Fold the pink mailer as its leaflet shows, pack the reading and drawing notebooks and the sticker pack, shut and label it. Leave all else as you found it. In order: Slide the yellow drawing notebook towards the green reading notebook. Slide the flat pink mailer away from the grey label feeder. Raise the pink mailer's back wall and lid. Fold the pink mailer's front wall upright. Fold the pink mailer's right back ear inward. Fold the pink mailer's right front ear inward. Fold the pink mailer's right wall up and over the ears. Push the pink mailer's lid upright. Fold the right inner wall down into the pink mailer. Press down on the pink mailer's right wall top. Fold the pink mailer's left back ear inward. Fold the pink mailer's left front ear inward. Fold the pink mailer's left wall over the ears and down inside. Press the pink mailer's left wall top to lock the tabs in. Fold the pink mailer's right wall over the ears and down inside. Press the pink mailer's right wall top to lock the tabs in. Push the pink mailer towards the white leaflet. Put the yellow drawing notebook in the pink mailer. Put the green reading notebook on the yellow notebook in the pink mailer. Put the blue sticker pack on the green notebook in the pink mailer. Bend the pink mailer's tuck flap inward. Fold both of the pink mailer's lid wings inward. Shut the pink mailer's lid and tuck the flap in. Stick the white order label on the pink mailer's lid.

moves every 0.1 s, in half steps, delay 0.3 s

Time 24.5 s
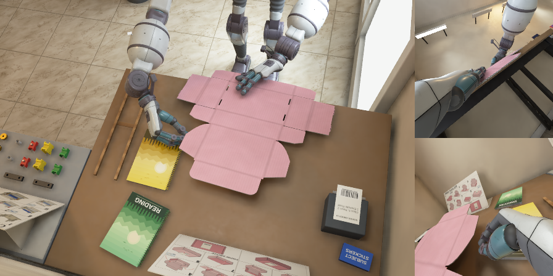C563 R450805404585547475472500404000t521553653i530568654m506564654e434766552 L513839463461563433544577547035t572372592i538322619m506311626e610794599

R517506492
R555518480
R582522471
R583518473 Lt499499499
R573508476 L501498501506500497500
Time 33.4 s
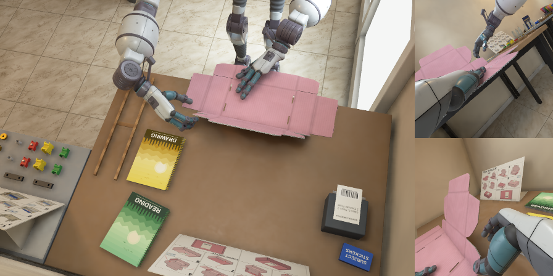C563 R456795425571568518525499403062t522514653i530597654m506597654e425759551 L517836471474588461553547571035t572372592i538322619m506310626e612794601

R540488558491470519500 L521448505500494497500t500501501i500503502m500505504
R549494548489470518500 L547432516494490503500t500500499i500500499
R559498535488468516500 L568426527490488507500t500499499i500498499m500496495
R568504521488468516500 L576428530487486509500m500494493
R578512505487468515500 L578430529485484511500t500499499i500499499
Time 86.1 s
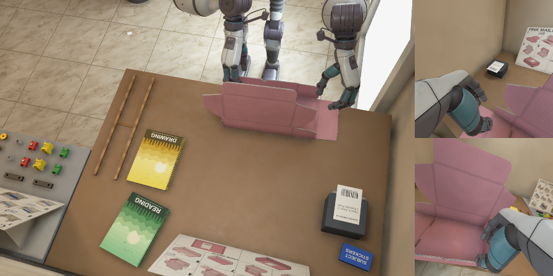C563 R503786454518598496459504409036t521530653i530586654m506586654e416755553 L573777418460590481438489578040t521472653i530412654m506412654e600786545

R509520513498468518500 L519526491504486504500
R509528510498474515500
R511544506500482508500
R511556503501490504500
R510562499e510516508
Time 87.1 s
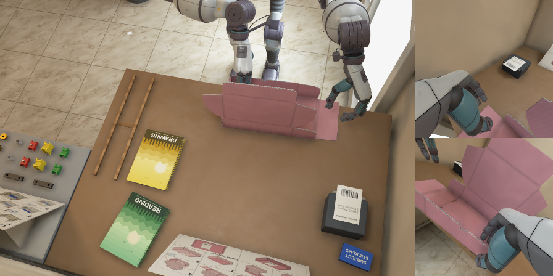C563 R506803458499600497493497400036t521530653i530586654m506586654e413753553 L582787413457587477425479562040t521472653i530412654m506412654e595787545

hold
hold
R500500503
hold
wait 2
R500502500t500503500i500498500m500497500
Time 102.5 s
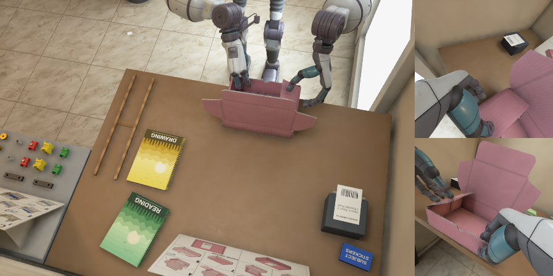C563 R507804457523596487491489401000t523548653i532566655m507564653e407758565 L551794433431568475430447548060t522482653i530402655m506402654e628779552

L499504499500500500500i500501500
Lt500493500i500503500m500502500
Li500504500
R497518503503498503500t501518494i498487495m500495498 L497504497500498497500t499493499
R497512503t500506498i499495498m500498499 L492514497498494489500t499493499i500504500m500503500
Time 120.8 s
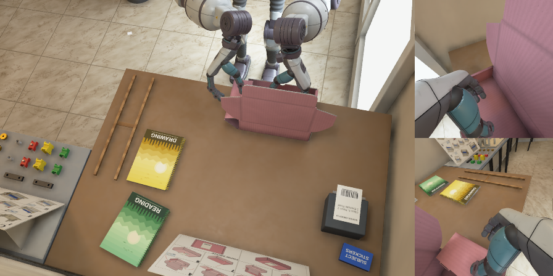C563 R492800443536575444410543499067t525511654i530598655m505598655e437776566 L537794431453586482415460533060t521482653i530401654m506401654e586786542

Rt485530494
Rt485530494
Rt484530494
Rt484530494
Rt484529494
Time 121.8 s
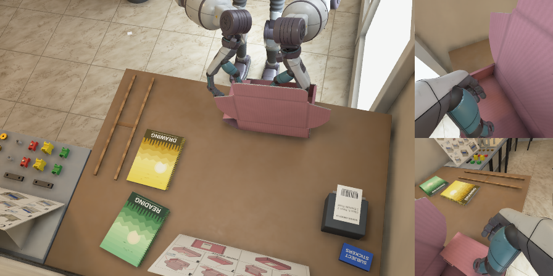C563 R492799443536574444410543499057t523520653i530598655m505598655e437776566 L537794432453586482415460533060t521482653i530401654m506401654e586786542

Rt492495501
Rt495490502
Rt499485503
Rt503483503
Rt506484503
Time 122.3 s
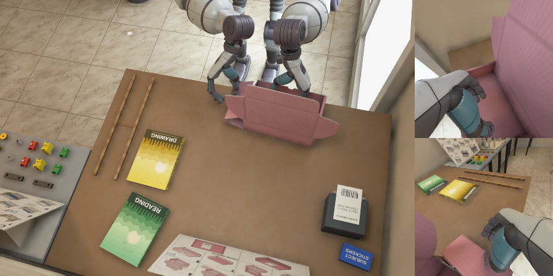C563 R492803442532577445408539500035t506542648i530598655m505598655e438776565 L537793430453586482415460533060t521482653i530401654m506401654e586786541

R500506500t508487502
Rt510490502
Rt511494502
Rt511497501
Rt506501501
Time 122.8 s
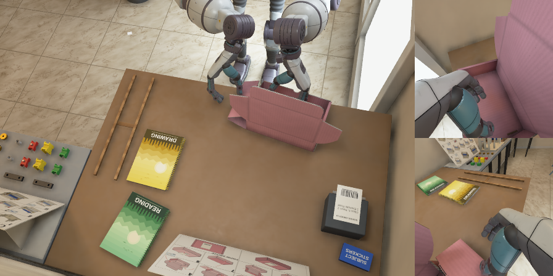C563 R492803443532578446407538500057t509521652i530598655m505598655e438776565 L537794431453586482415460533060t521482653i530401654m506401654e586786542

Rt502503500 Le474508510
Le451512518
Le451510518
hold
hold
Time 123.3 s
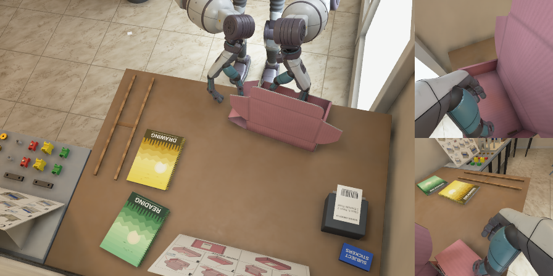C563 R492803443532578446407538500062t522516654i530598655m505598655e438776565 L537794431453586482415460533060t521482653i530401654m506401654e584787543

hold
hold
Rt499500500
hold
R500494500t499496500i500504500m500503500 L503504497499508499500e520498498
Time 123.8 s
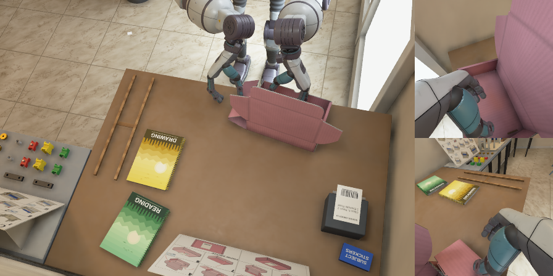C563 R492803443532578446408538500060t522518653i530598655m505598655e438776565 L537794431453586482415460533060t521482653i530401654m506401654e578788545

R499478501t499494500i500505500m500505500 L512508492495520494500e550496495
R494464503501500499500t500495500i500505500 L519512488491530490500e565496497
R487462504503498497500 L519514488489534488500
R471470504502496493500 L517512489489534488500
R451484509503494486500e456494524 L516512488489534488500
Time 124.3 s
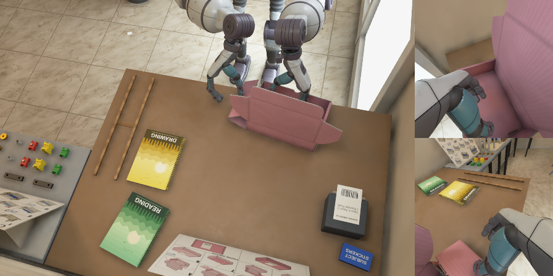C563 R491801443532578445408538500065t521515653i530601655m505601655e437776564 L538794430453587484416463540060t521482653i530401654m506401654e583788544

R437496511505492482500e446494533 L516512488488534490500
R433498510504492480500e447494537 L516512488489534491500
R434500511504492480500e452496539 L519512488491534490500
R436502510504492480500e453494538 L520512487489534488500
R436502510504492480500e454492536 L519514488488534490500
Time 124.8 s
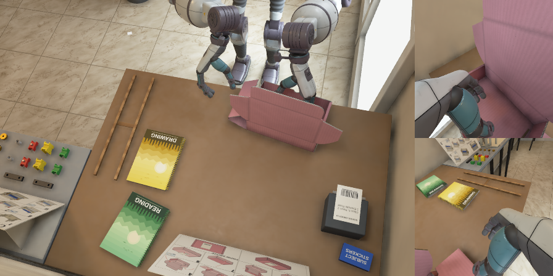C563 R482794445541576449411546498070t521513653i530603655m505603655e429774568 L543798427459591489430477567060t521482653i530401654m506401654e598786544

R434502511504492480500e457492533 L516512488489534491500
R434500511504492480500e460490531 L518512487489534491500
R434502511504492480500e463490528 L518512487489532491500
R449500506502494485500e474490521 L519512488488532490500
R474502505 L517514489489534488500
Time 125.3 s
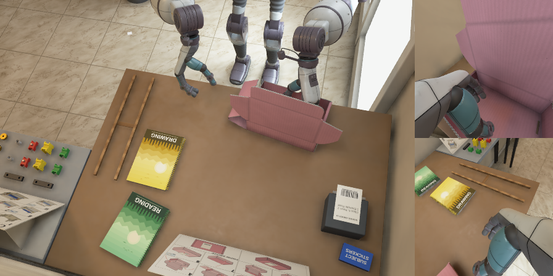C563 R466794448558569455422562493070t521513653i530603655m505603655e416772577 L548801424466594492453490588060t521482653i530401654m506401654e613782545

R496500501501500499500 L516524491492530491500
R503502500 L515540492492522494500
L509548495494514497500
L503540497
L499532499
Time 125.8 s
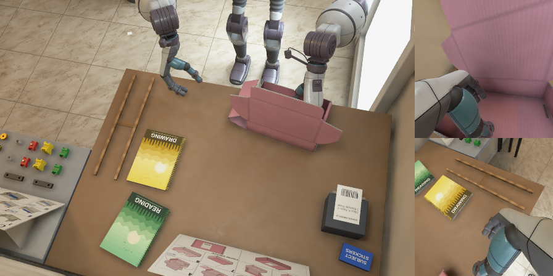C563 R456794450566563459429570492070t521512653i530603655m505603655e411770582 L552805421474596493482502598060t521482653i530401654m506401654e625777544

L499532501500500500500
L500536503t500501500i500501500
Lt500497500i500503500m500501500
L489536502500498500500t500493500i500505500m500503500
L469534507500494500500t500491500i500506500m500504500
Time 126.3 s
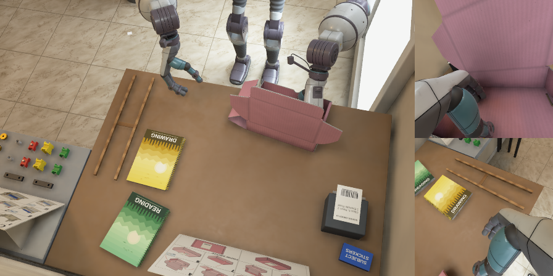C563 R456794450566563459429570492070t521512653i530603655m505603655e411770582 L554812420475596492488505599060t522482653i530401654m506402654e627777546

L450534513500492500500t500493500i500504500
L440534514499492501500t504496501i500501500m500502501e457526512
L437534514499492501500t507502502i500498500
L438534516500492503500t507505502i500497500m500501501
L440534517500492503500t506507502i500497500
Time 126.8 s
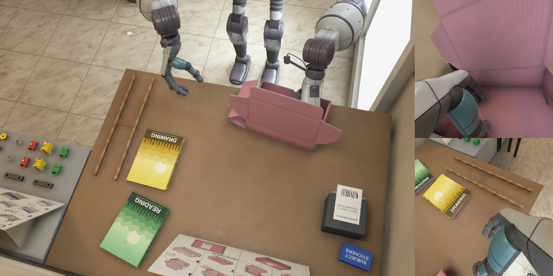C563 R457794450566563460429570492070t521512653i530603655m505603655e411770582 L550813421476597492486504599050t515475651i530407654m506402653e623779546

L441534519500492503500t505509502i500497500m500500501
L441534519500492503500t505510502
L441534519500492503500
L440534517501492501500
L441532516501492501500t504511502
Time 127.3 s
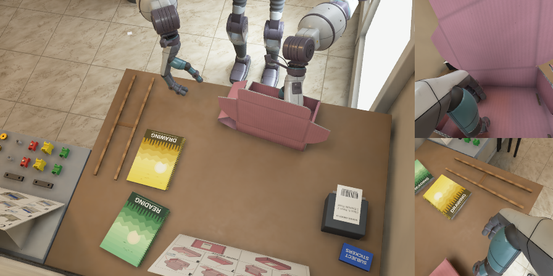C563 R456794450566563460429570492070t521512653i530603655m505603655e411770582 L537813424477597490480505598046t517470651i530404654m506403653e613783546

R497504494 L441532516500492503500e457516512
R497510494 L443532517501492504500t504511502i500499500m500500501
R499512496 L454532515501494501500
L471532510501496501500m500500501
hold
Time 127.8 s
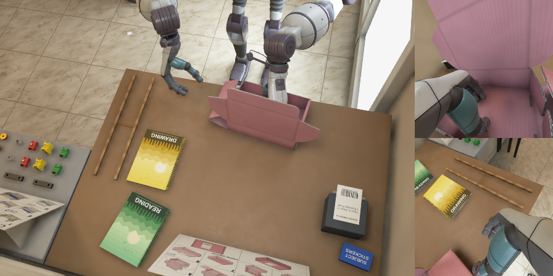C563 R456794450566563460429570492070t521512653i530603655m505603655e411770582 L524813428477597488474506596048t517471651i530403654m506402653e601786547

L494532503
hold
hold
hold
R497504494
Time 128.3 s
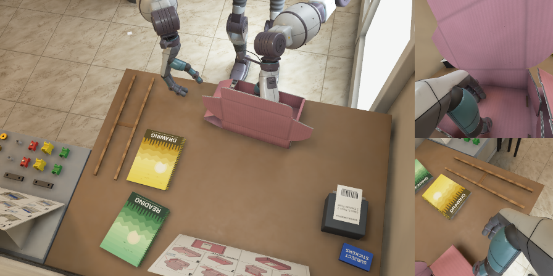C563 R456795450566563459429570492070t521512653i530603655m505603655e411771582 L518813429477597488471505596050t521474652i530402654m506403653e596788547

hold
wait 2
R523506495501502499500t500497500i500503500m500503500 L497508503
R544510495501506499500t500494500i500506500m500507500 L503488500501502501500
R555510495501508499500t500491500i500509500m500510500 L519480491499514501500
R554506500501508499500t500490500i500510500m500510500 L539480481499528501500t500503500
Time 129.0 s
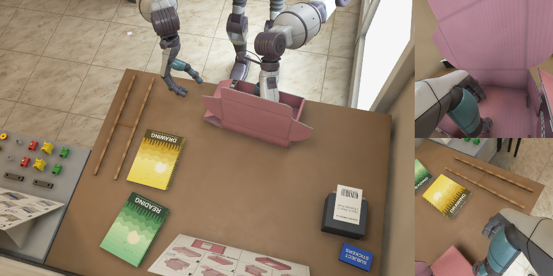C563 R456795450566563459429570492070t521512653i530603655m505603655e411771582 L518813429477597488471505596050t521474652i530402654m506403653e596788547

R555512504501508499500 L551494478500534500500
R555516504503508497500e530512491 L552502477500534500500t500501500
R555516501503508497500 L549508477500534500500
R548514499501508499500 L545510478501532501500
R531510501 L532518484501522501500
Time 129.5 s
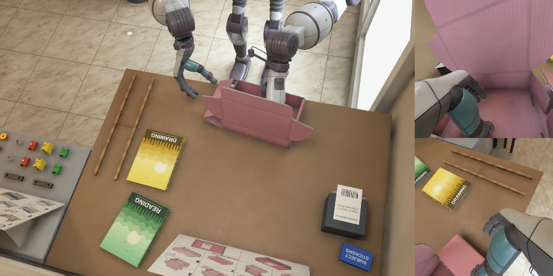C563 R469797449564563456429571497093t521501654i530615655m505615655e420775579 L524809426476597492488506599059t521482653i530402654m506402654e607784544

L516528494501510501500
R500504503 L504534502e508498503
R501506501 L500532503
R516508494 L500532503
R530508486503500500500 L500532503500500500500
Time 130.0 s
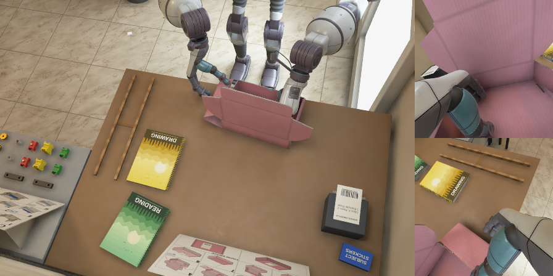C563 R479799449563562453430572502095t521500653i530616655m505616655e425777578 L534812422475597497510505599060t521482653i530402654m506402654e620777540

R536506480
R532502482 Lt500501501
R530492486498500504500 Lm499500501
R527478488494502508500e509496481
R530474489492502510500i500499500
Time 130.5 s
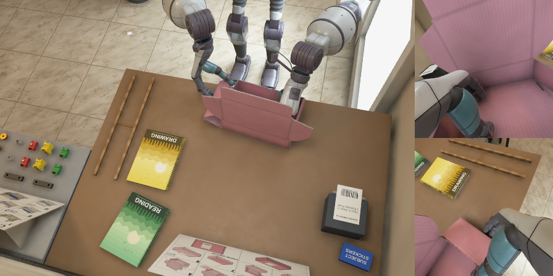C563 R484800448563563454430572502095t521500653i530616655m505616655e429778575 L534813422474597498511505599060t522482653i530402654m506401654e620776539

R529478487494502508500
R519490491 Lm499501501
Lt499501501
Lm499501502
R500500494 Lt499501501
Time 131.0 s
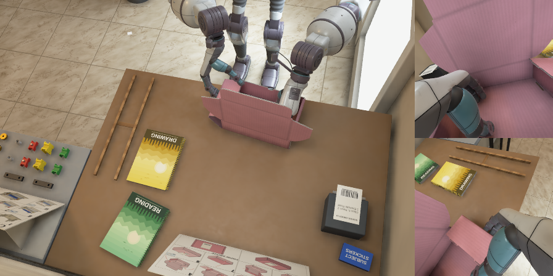C563 R491795446558564450426567500096t521500653i530616655m505616655e433777570 L534813422475597498511505599059t522482653i530402654m506401654e621776539

hold
hold
L500534503t499502500
hold
hold
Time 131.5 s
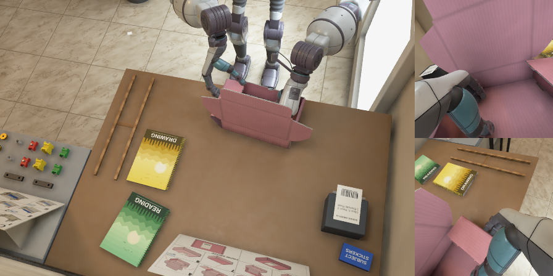C563 R492794445558564450426567500095t521500653i530616655m505616655e434777570 L534812422475597498511505599059t521482654i530402654m506402655e621776539

R509498492500502503500t500502500m500497500 Lm500499500
R517496489498502507500t500506500m500493500
R522498488497502508500t500509500m500490500
R520502490497502506500t500511500m500489500
R519504491497502506500t500510500m500501500 Lt499502500
R517504489497502506500t500505500m500500499 Lm499499501
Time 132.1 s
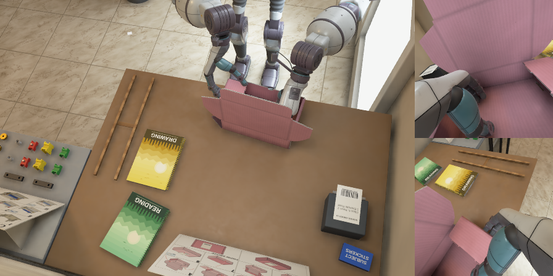C563 R494793444555566449424565500090t521503653i530616655m505612655e435777568 L534812422475597498511505599059t522482653i530402654m506402654e621776539

R516506491497502506500t500501500i500496500m500499499
R512510489498502507500
R505518487499504511500t500501500i500494500m500494500e505496487
R499528484501508516500t500503500e508494485
R497534481501510518500i500496500m500495500
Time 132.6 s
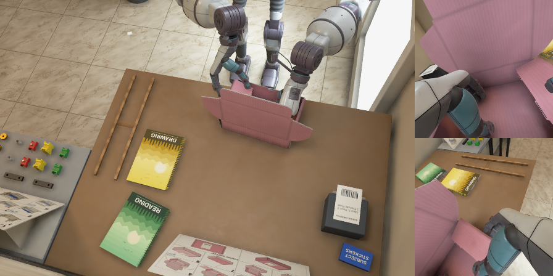C563 R498794443551567446420560500077t521513654i530613655m505608654e439777566 L534812422475597498511505599060t522482653i530402654m506402654e621776539

R498530480499510520500t500504499i500497500m500496500
R501524486501510518500i500497500m500496500
R502520490501508513500t500503500i500497500m500496500
R502512493501504507500t500503500i500496500m500495500
Rt500504500i500496500
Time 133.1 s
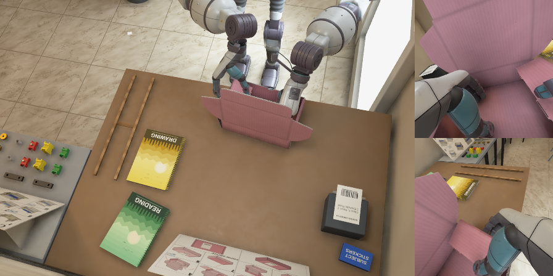C563 R497800439536573442412547506067t521517653i530607655m505602654e442776562 L534812422475597498511505599060t521482653i530402654m506402654e621776539

Rt500504500i500496500m500495500
Rt500505500i500496500m500494500
Rt500506500i500496500m500494500
Ri500496500m500494500
Rt500505499i500496499m500493499 Lt498502501m499498501
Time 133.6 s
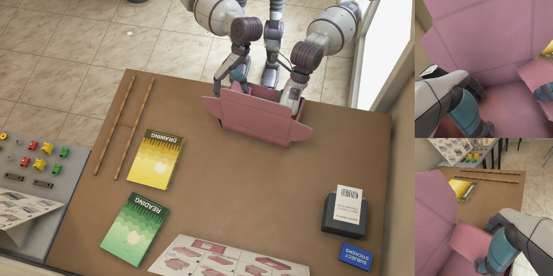C563 R497802439531575442410543508059t521521653i530602655m505599654e445776560 L534812422475597498511505599060t521482653i530402654m506402654e621776539

Rt500504499i500495499m500493499
Ri500497500
Rt500500501 Lm500498501
Rt500498501i500501501
Rt500497500i500501500 Lt499503500
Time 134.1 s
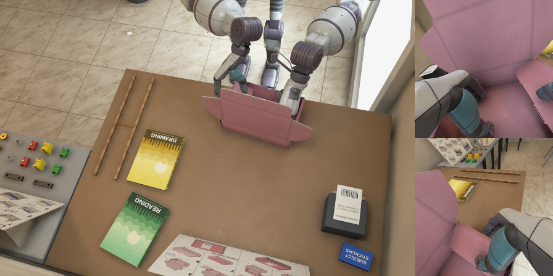C563 R497802439530575442410543508048t522527652i530597654m505596655e445776560 L534812422475597498511505599059t521482653i530402654m505402654e621776539

Ri500502500m500496500
Rt500498500
Rt500498500
hold
hold
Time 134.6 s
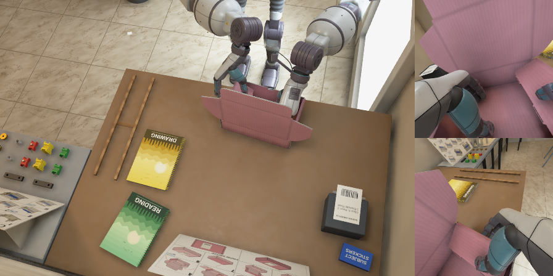C563 R497802439530575442410543508051t522525653i530598655m505595655e445776560 L534812422475597498511505599059t521482653i530402654m506402654e621776539

Ri500501500
R503504494501500501500t500503500i500499500 L500526503
R504508496503504506500t500505500i500497500m501495499 L500508503
R506510497504506507500 L501480501499496501500
R509510498505508512500i500497500m500495499 L507438499498488504500t499503500
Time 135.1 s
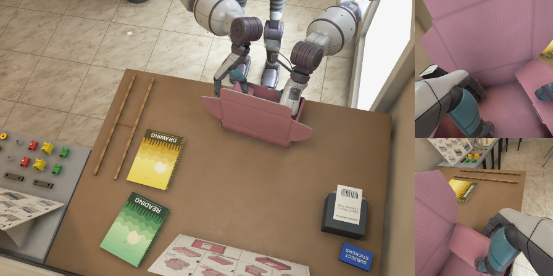C563 R497802439530575442410543508053t521523653i530599655m505595655e445776560 L534812422475597498511505599059t521482653i530402654m506402654e620776539

R507510502506510516500t500503500i500497500m500496500 L516406496498480507500t500499500m500501500
R508516506510514523500t500503500e534484469 L530408497500474508500m500502499
R510522508512518527500t500504500i500498500m500497500e544482462 L546432494500470508500t501498499
R510520505513520532500t499504500i500498500m500497500 L569462486499466511500
R510518505513518529500t499505499i500497499m500497499 L581486482499466511500t501499500
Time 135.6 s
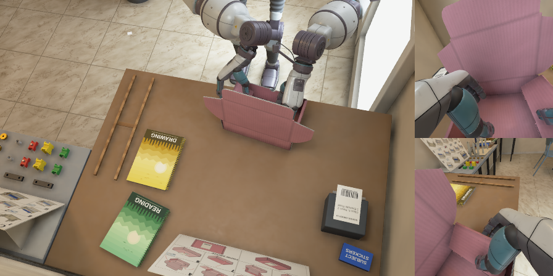C563 R498804439518580443407532516044t522527653i530594655m506589654e449775556 L536798421472596494500506600062t520484654i530402654m506400655e621776539

R507514505512516527500t500506499i500496499m500496499e556490473 L583498484501468510500
R503508503509514524500t500506499i500495500m500496500e592516506 L576496485500470508500
R500508503506510516500t500506499i500496500m500497500e581524521 L549498491498480504500
R500500500500500500500t500506499i500496500m500496499e500500500 L500500500500500500500
R497496497t500507499i500496499m500495499
